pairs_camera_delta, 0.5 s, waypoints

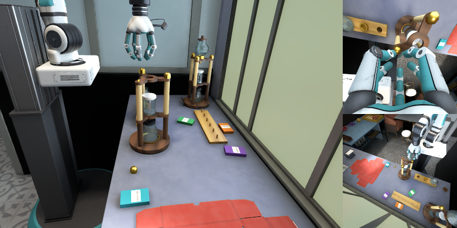R -125 -239 811, -4 90 43, -59 32 -74, 38, tips 0 -27 146, 26 -8 146, 16 22 147, -16 22 146, -26 -8 147. Base. Camera 531, 4 -90 -43

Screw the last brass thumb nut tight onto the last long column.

position x=-1 y=+61 z=-89 rotation rx=+1.9 ry=-31.4 rz=-14.9 grip=+1 thumb thumb_x=+0 thumb_y=+0 thumb_z=+0 index index_x=+0 index_y=+0 index_z=+0 middle middle_x=+0 middle_y=+0 middle_z=+0 ring ring_x=+0 ring_y=+0 ring_z=+0 little little_x=+0 little_y=-1 little_z=+0 | base forward=+0 left=+0 turn_left=+0.0
